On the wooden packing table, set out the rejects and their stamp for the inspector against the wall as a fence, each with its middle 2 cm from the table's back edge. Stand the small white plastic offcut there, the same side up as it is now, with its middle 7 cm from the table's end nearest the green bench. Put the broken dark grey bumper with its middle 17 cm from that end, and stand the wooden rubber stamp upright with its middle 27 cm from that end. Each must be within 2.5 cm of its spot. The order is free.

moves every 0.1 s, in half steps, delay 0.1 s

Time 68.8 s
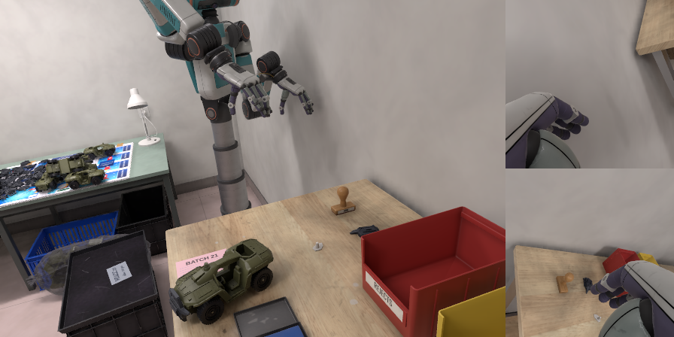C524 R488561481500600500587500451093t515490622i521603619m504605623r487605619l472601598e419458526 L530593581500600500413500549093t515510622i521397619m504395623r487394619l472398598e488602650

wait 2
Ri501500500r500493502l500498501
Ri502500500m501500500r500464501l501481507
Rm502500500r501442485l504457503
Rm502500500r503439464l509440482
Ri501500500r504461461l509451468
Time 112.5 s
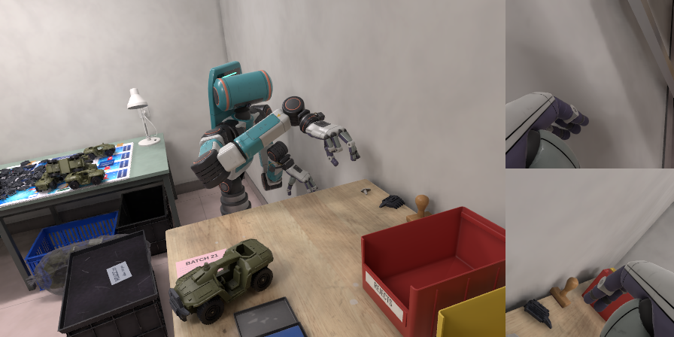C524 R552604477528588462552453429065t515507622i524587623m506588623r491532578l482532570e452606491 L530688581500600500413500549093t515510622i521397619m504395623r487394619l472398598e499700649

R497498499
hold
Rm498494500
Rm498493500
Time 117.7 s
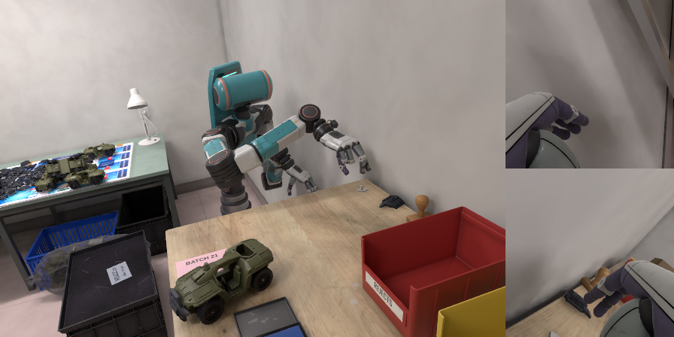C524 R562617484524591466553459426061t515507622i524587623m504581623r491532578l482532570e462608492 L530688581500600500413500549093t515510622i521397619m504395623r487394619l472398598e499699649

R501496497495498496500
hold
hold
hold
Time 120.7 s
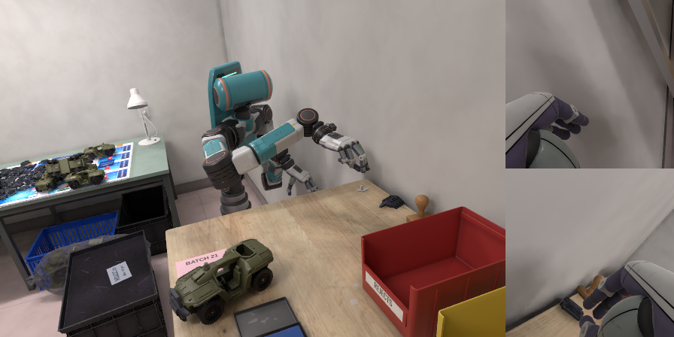C524 R562617483528588462552453429011t518553616i521580623m504578623r491532578l482532570e460608492 L530688581500600500413500549093t515510622i521397619m504395623r487394619l472398598e499699649

R499528498
R500542500
R501548502
R501538502
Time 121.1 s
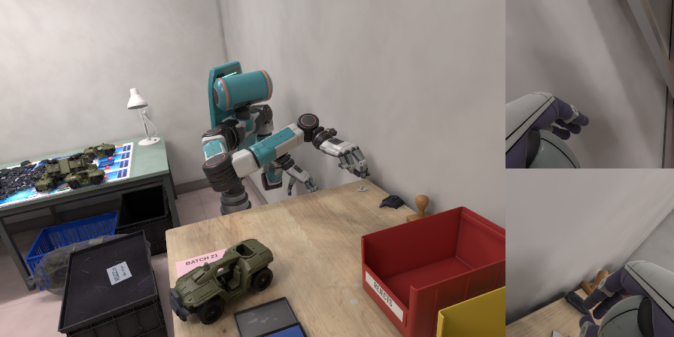C524 R562622482528588462552453429011t518553616i521580623m504578623r491532578l482532570e459610492 L530688581500600500413500549093t515510622i521397619m504395623r487394619l472398598e499699649

R501526502
R501518502
R500514500
R498508501
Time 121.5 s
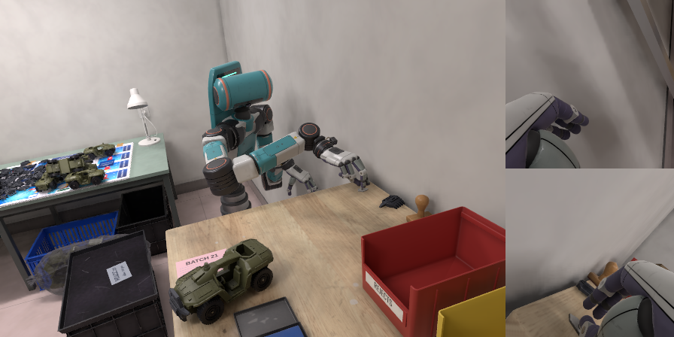C524 R563629483528588462552453429011t518553616i521580623m504578623r491532578l482532570e459613491 L530688581500600500413500549093t515510622i521397619m504395623r487394619l472398598e499699649

R498502501
hold
hold
Ri500492500m499492500
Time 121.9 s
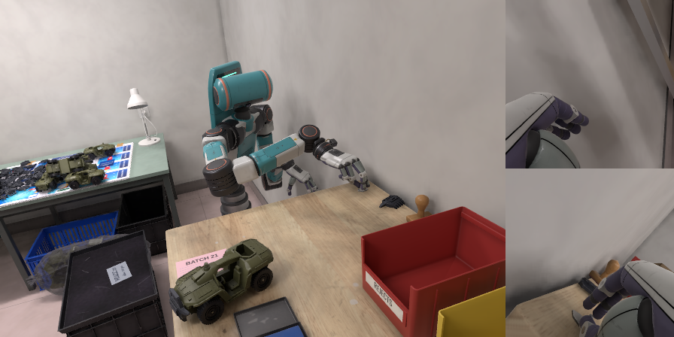C524 R563630483528588462552453429011t518553616i521580623m504578623r491532578l482532570e459614491 L530688581500600500413500549093t515510622i521397619m504395623r487394619l472398598e499699649

hold
Ri500492500m500492500
Ri500495500m500493500
R500500500
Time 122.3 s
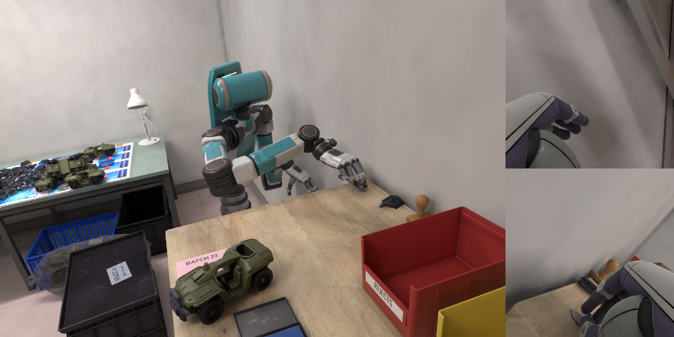C524 R562630482528588462552453428003t518553616i521572623m504570623r491532578l482532570e458614492 L529688581500600500413500549093t515510622i521397619m504395623r487394619l472398598e499699649

R501500502m500497500
hold
R501498502
R500498500
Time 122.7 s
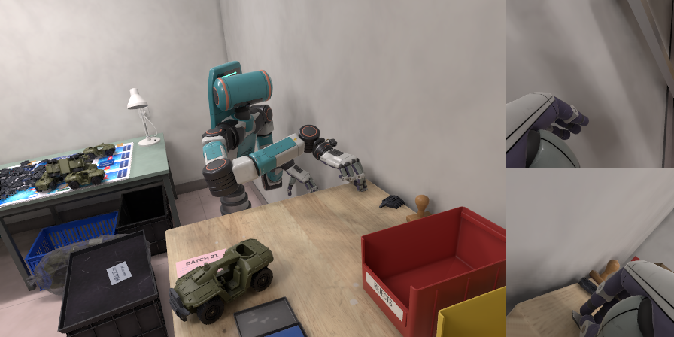C524 R562630483528588462552453429000t518553616i521569623m504565623r491532578l482532570e458614491 L530688581500600500413500549093t515510622i521397619m504395623r487394619l472398598e499699649

hold
R497500499
hold
hold
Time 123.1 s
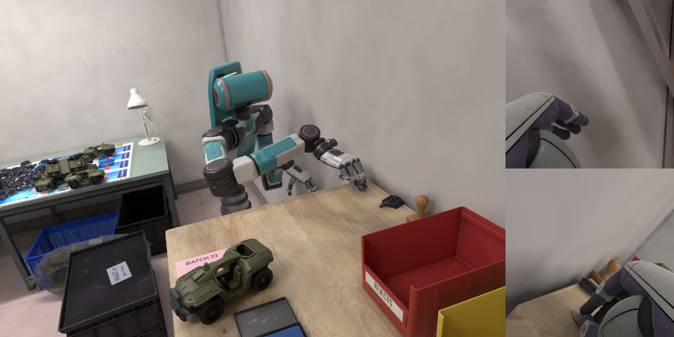C524 R562630482528588462552453429000t518553616i521569623m504565623r491532578l482532570e458614491 L530688581500600500413500549093t515510622i521397619m504395623r487394619l472398598e499700649

hold
R507498500
R516498500
R526498501
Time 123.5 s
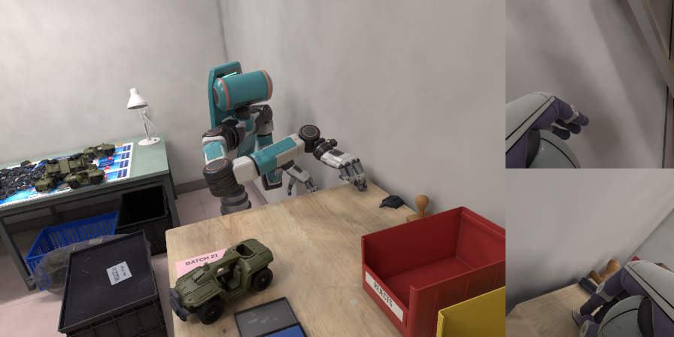C524 R563630482528588462552453429000t518553616i521569623m504565623r491532578l482532570e459614491 L530688581500600500413500549093t515510622i521397619m504395623r487394619l472398598e499700649

R531498501e528494505
R527498503
R517496502
hold
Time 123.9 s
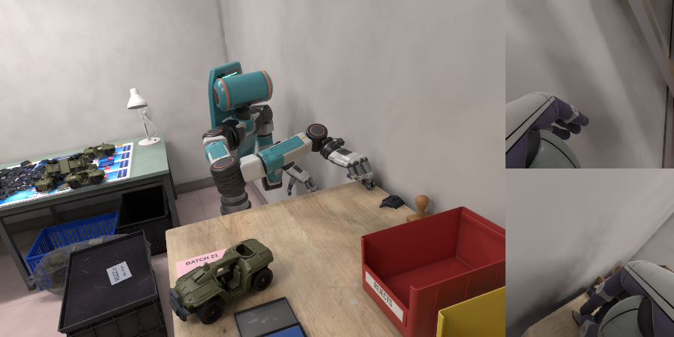C524 R570630483527588462552453429000t518553616i521569623m504565623r491532578l482532570e466613493 L530688581500600500413500549093t515510622i521397619m504395623r487394619l472398598e499700649

hold
hold
hold
hold
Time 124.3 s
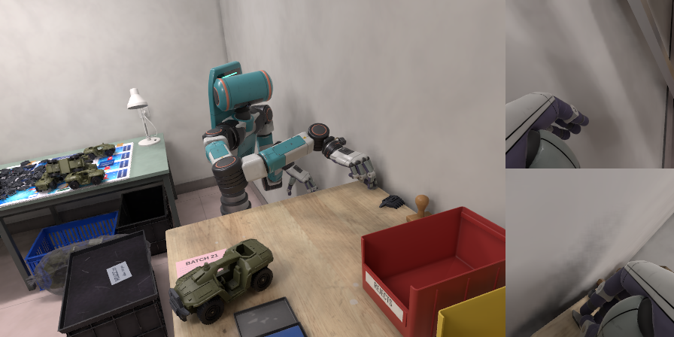C524 R570630483528588462552453429000t518553616i521569623m504565623r491532578l482532570e466613493 L530688581500600500413500549093t515510622i521397619m504395623r487394619l472398598e499700649

R499500498
R500500500
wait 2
R500498500
Ri499506500m500506500
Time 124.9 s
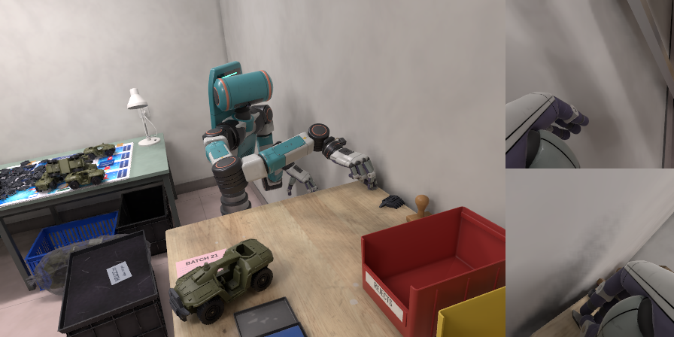C524 R570630483528588462552453429000t518553616i521569623m504565623r491532578l482532570e466613493 L530688581500600500413500549093t515510622i521397619m504395623r487394619l472398598e499700649

Ri499509500
Ri500510500
Ri500510500
hold
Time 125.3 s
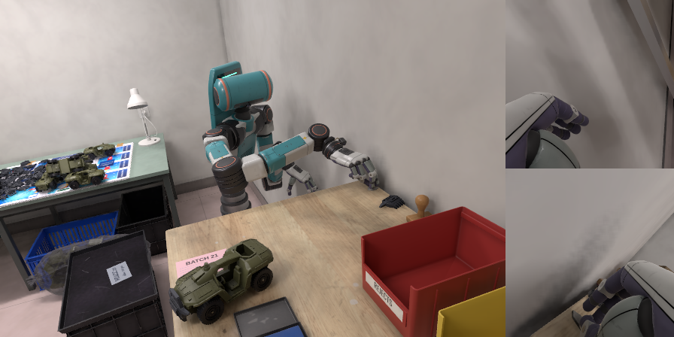C524 R570630482528588462552453429007t518553616i521579623m504571623r491532578l482532570e466613493 L530688581500600500413500549093t515510622i521397619m504395623r487394619l472398598e499700649

hold
hold
hold
R500500500
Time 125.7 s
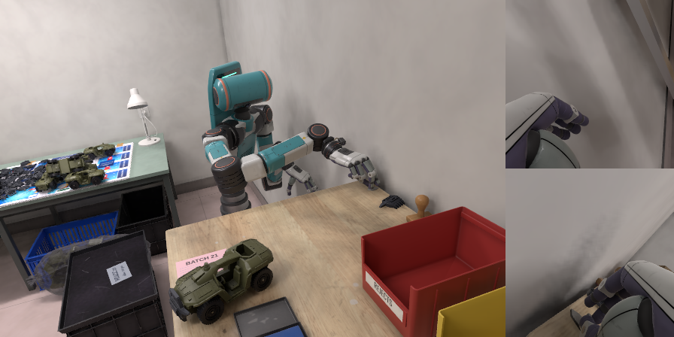C524 R570630482528588462552453428009t518553616i521584623m504571623r491532578l482532570e465613493 L529688581500600500413500549093t515510622i521397619m504395623r487394619l472398598e499700649

R501498502
hold
hold
hold
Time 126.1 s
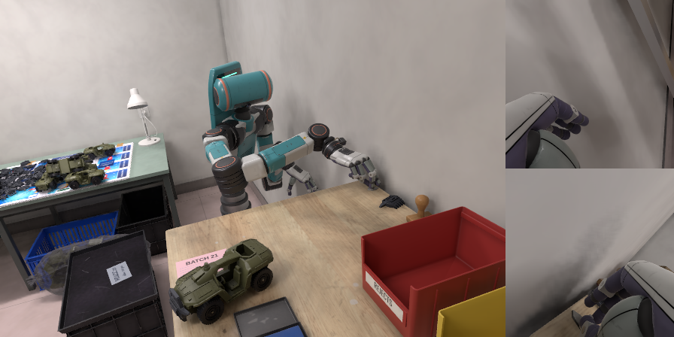C524 R570630482528588462552453429009t518553616i521584623m504571623r491532578l482532570e466613493 L530688581500600500413500549093t515510622i521397619m504395623r487394619l472398598e499700649

hold
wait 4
R496498500
R495494499
R496484500
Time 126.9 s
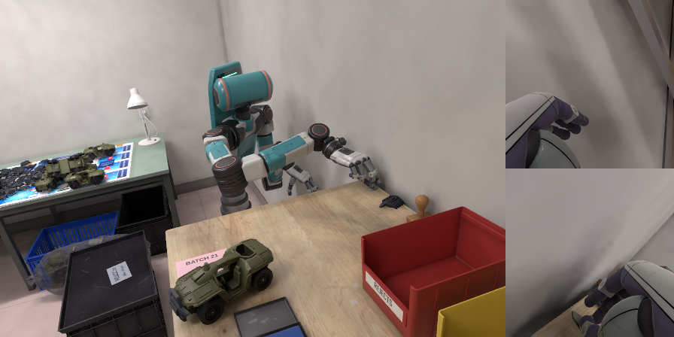C524 R570630483528588462552453429009t518553616i521584623m504571623r491532578l482532570e466613493 L530688581500600500413500549093t515510622i521397619m504395623r487394619l472398598e499700649

R498472501
R496458500
R492448498
R483452494
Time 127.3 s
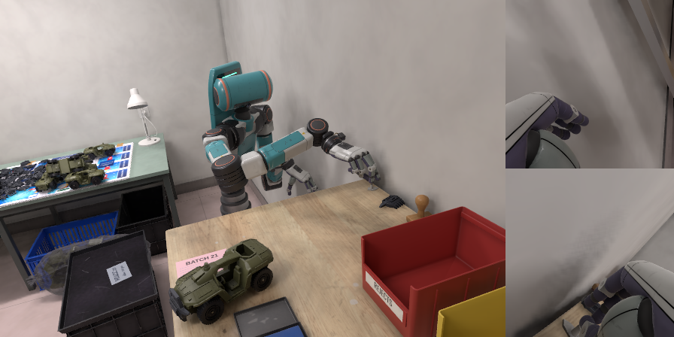C524 R570624483528588462552453429009t518553616i521584623m504571623r491532578l482532570e466611493 L530688581500600500413500549093t515510622i521397619m504395623r487394619l472398598e499700649

R478462494e483480498
R484478496
hold
hold
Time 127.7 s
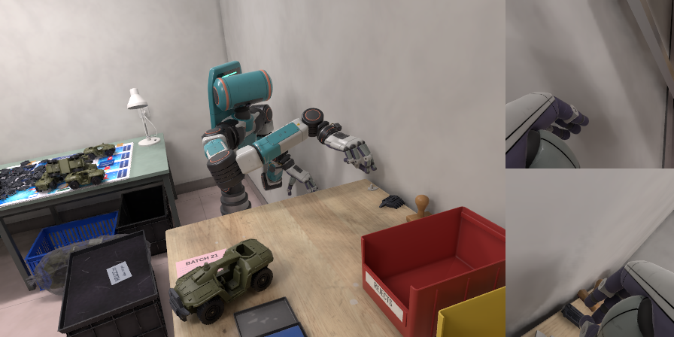C524 R566616481528588462552453429009t518553616i521584623m504571623r491532578l482532570e463607493 L530688581500600500413500549093t515510622i521397619m504395623r487394619l472398598e499699649

hold
R493492500t498482505i503486500m503499500
R482484497t497469506i503489500m503502500
R468470493t498468505i502495500m502506500
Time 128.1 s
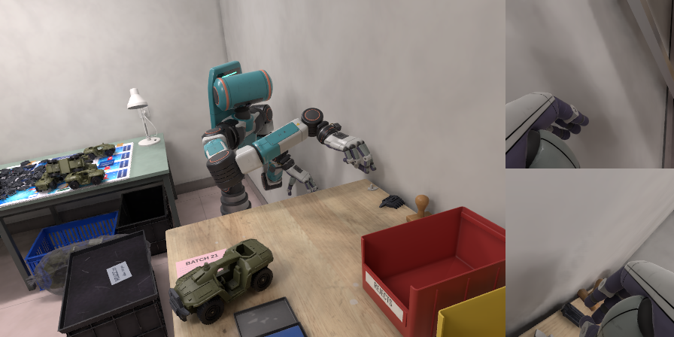C524 R566616481528588462552453429011t517550617i522581623m504571623r491532578l482532570e463608492 L530688581500600500413500549093t515510622i521397619m504395623r487394619l472398598e499699649

R459462489t499476502i500506500m500509500
R454458488t500484500i500510500m500511500
R454462488t500486500i500511500m500511500
R464468491t500491500
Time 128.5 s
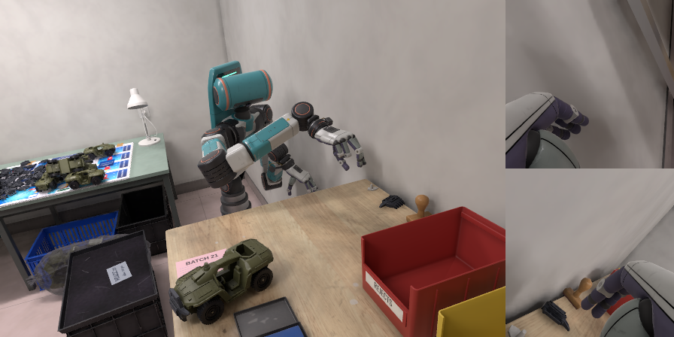C524 R557609479528588462552453429048t515517622i523580624m506580623r491532578l482532570e456606492 L530688581500600500413500549093t515510622i521397619m504395623r487394619l472398598e499699649

R478480494
R489490497
hold
hold
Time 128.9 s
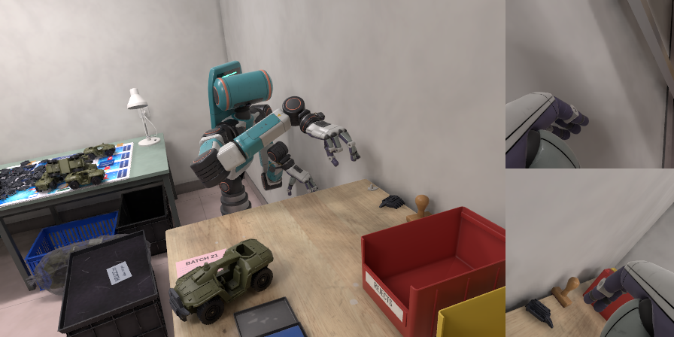C524 R552604477528588462552453429064t515508622i524587623m506587623r491532578l482532570e452605491 L530688581500600500413500549093t515510622i521397619m504395623r487394619l472398598e499699649

L498498501
hold
hold
hold
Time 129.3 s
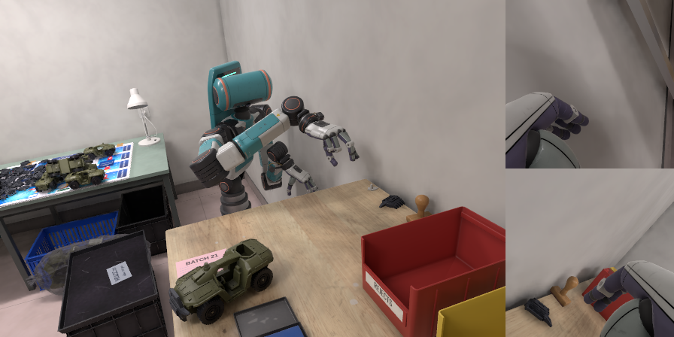C524 R551604477528588462552453429064t515508622i524587623m506587623r491532578l482532570e451605491 L529688581500600500413500549093t515510622i521397619m504395623r487394619l472398598e499699649

R508498502
R510500501
hold
R497498499
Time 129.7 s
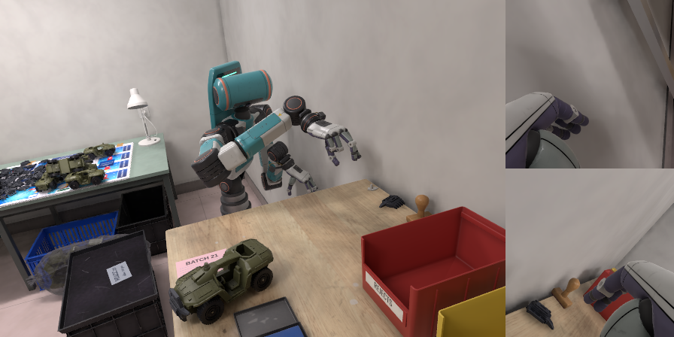C524 R553604477528588462552453429064t515508622i524587623m506587623r491532578l482532570e453605491 L530688581500600500413500549093t515510622i521397619m504395623r487394619l472398598e499699649

R496498500
hold
hold
hold
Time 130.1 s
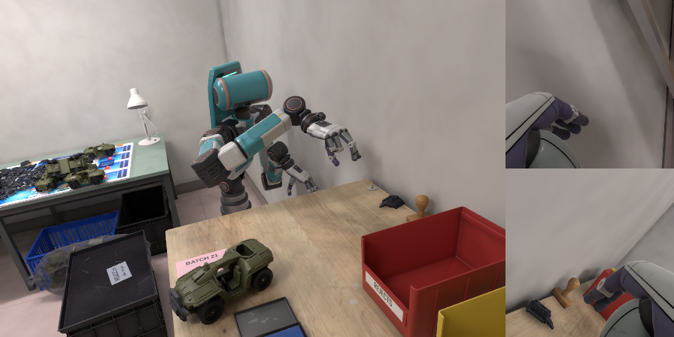C524 R553604477528588462552453429064t515508622i524587623m506587623r491532578l482532570e452605491 L530688581500600500413500549093t515510622i521397619m504395623r487394619l472398598e499699649

hold
R500498500
hold
hold
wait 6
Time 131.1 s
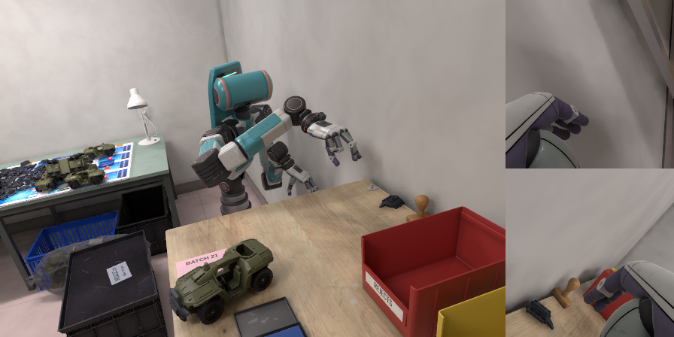C524 R553604477528588462552453429064t515508622i524587623m506587623r491532578l482532570e452605491 L530688581500600500413500549093t515510622i521397619m504395623r487394619l472398598e499699649

hold
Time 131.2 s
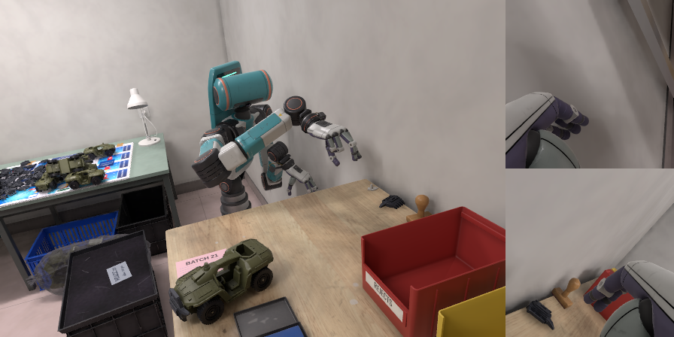C524 R553604477528588462552453429064t515508622i524587623m506587623r491532578l482532570e452605491 L530688581500600500413500549093t515510622i521397619m504395623r487394619l472398598e499699649

hold
hold
hold
hold
hold
hold
R500500500
hold
hold
hold
hold
hold
hold
hold
hold
hold
hold
hold
L498498501
R498498501
R501498502
R501498502
hold
hold
hold
hold
hold
hold
hold
hold
hold
hold
hold
hold
hold
hold
hold
hold
R496498500 L498498501
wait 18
L500500500
L501500502
hold
hold
hold
hold
R496498500
hold
hold
hold
hold
hold
hold
hold
hold
hold
L500498500
R498498501
L500500500
L500500500
hold
hold
hold
R498498501 L498498501
hold
R501498502
hold
hold
R498500501
hold
hold
hold
hold
hold
R498498501
hold
R503498501
hold
hold
hold
hold
hold
hold
hold
hold
hold
hold
hold
hold
hold
R497500499
R495500499
hold
hold
hold
hold
hold
hold
R501498502
hold
hold
hold
hold
hold
R497498502
done
